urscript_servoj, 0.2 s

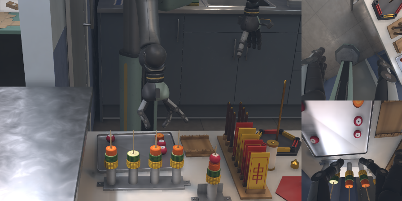R joints 15 11 55 97 -16 -103 -83, 416 -632 144, 16 -14 -98, 74 67 2, 38, tips 0 -29 145, 23 102 129, 0 27 147, -23 102 130. L joints 113 -1 -115 93 -63 21 -85, 481 -61 280, 0 0 -100, 0 -100 0, 126, tips 0 76 145, 23 -74 147, 0 -74 147, -23 -74 147. Torso joints 839. Base. Camera 1195 -1807 855, -52 75 -41, 82 57 2
servoj([0.2660, 0.1882, 0.9519, 1.6889, -0.2717, -1.7931, -1.4450]) # right
rq_move(178) # right
set_thumb([0.000, -0.029, 0.145]) # right
set_index([0.023, 0.102, 0.129]) # right
set_middle([0.000, 0.027, 0.147]) # right
set_ring([-0.023, 0.102, 0.130]) # right
servoj([1.9679, -0.0261, -2.0134, 1.6292, -1.0952, 0.3703, -1.4855]) # left
rq_move(0) # left
set_thumb([0.000, 0.076, 0.145]) # left
set_index([0.023, -0.074, 0.147]) # left
set_middle([0.000, -0.074, 0.147]) # left
set_ring([-0.023, -0.074, 0.147]) # left
set_torso([0.839])
set_base([0.000, 0.000, 0.0000])

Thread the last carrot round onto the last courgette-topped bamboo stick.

servoj([0.1015, 0.1085, 0.8390, 1.8192, -0.1701, -1.7634, -1.1959]) # right
rq_move(177) # right
set_thumb([0.000, -0.030, 0.145]) # right
set_ring([-0.023, 0.102, 0.129]) # right
servoj([1.9679, -0.0272, -2.0134, 1.6280, -1.0951, 0.3702, -1.4856]) # left
set_base([0.000, 0.000, -0.0001])
